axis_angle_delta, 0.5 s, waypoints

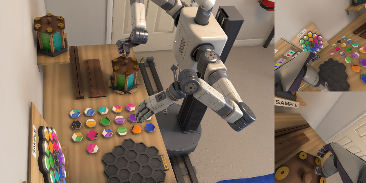R 439 -25 171, 0 0 -100, 30 -95 0, 35, tips 15 22 124, 24 71 125, 7 72 125, -10 39 64, -21 38 57. L 429 500 307, 0 0 -100, -100 0 0, 96, tips 15 12 123, 21 -106 124, 4 -106 125, -13 -107 122, -28 -104 102. Base. Camera 723 1140 1197, -22 -64 -74, -97 21 11

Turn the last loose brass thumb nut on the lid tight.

right position: 0.1 0.0 0.4; rotation: 0.00 0.00 1.00 65.7; gripper: 3.5; thumb: 0.0 0.0 0.0; index: 0.0 0.0 0.0; middle: 0.0 0.1 0.0; ring: 0.0 0.0 0.2; little: 0.0 0.0 0.1
left position: 0.0 -0.1 0.0
base: 0.0 0.0 0.0
